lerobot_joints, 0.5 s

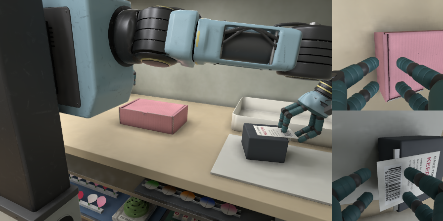R joints 70 78 -79 60 -66 96 55, 399 -524 940, -12 46 -88, -22 85 47, 41, tips 18 -28 131, 19 28 131, -19 28 131, -19 -28 131. L joints 101 54 -104 107 -76 62 -41, 486 138 999, 11 -37 -92, -3 -93 37, 21, tips 19 19 131, 19 -19 131, -19 -19 131, -19 19 131. Torso joints 725. Base. Camera -339 -450 1223, 85 41 -33, 43 -90 1
{"right_j1.pos": 69.6, "right_j2.pos": 78.2, "right_j3.pos": -79.3, "right_j4.pos": 59.5, "right_j5.pos": -65.7, "right_j6.pos": 95.9, "right_j7.pos": 55.2, "right_grip.pos": 36, "right_thumb_x.pos": 18.5, "right_thumb_y.pos": -28.3, "right_thumb_z.pos": 130.7, "right_index_x.pos": 18.6, "right_index_y.pos": 28.4, "right_index_z.pos": 131.1, "right_middle_x.pos": -18.6, "right_middle_y.pos": 28.3, "right_middle_z.pos": 131.2, "right_ring_x.pos": -18.6, "right_ring_y.pos": -28.2, "right_ring_z.pos": 131.2, "left_j1.pos": 100.6, "left_j2.pos": 53.9, "left_j3.pos": -104.3, "left_j4.pos": 107.0, "left_j5.pos": -76.5, "left_j6.pos": 61.8, "left_j7.pos": -41.3, "left_grip.pos": 19, "left_thumb_x.pos": 18.5, "left_thumb_y.pos": 18.6, "left_thumb_z.pos": 130.9, "left_index_x.pos": 18.6, "left_index_y.pos": -18.6, "left_index_z.pos": 130.9, "left_middle_x.pos": -18.6, "left_middle_y.pos": -19.1, "left_middle_z.pos": 130.9, "left_ring_x.pos": -18.6, "left_ring_y.pos": 18.6, "left_ring_z.pos": 130.9, "t1.pos": 725.1, "forward.pos": 0.0, "left.pos": 0.0, "turn_left.pos": 0.0}

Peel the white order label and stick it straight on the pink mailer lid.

{"right_j1.pos": 69.2, "right_j2.pos": 79.1, "right_j3.pos": -79.3, "right_j4.pos": 63.2, "right_j5.pos": -65.4, "right_j6.pos": 94.9, "right_j7.pos": 56.7, "right_grip.pos": 28, "right_thumb_x.pos": 18.5, "right_thumb_y.pos": -24.3, "right_thumb_z.pos": 130.7, "right_index_x.pos": 18.6, "right_index_y.pos": 23.4, "right_index_z.pos": 131.2, "right_middle_x.pos": -18.6, "right_middle_y.pos": 23.3, "right_middle_z.pos": 131.2, "right_ring_x.pos": -18.6, "right_ring_y.pos": -23.2, "right_ring_z.pos": 131.2, "left_j1.pos": 100.5, "left_j2.pos": 54.0, "left_j3.pos": -104.3, "left_j4.pos": 106.9, "left_j5.pos": -76.4, "left_j6.pos": 61.8, "left_j7.pos": -41.4, "left_grip.pos": 19, "left_thumb_x.pos": 18.5, "left_thumb_y.pos": 18.7, "left_thumb_z.pos": 131.0, "left_index_x.pos": 18.6, "left_index_y.pos": -19.0, "left_index_z.pos": 131.0, "left_middle_x.pos": -18.6, "left_middle_y.pos": -19.3, "left_middle_z.pos": 131.0, "left_ring_x.pos": -18.6, "left_ring_y.pos": 19.0, "left_ring_z.pos": 131.0, "t1.pos": 725.1, "forward.pos": 0.2, "left.pos": -0.1, "turn_left.pos": 0.0}
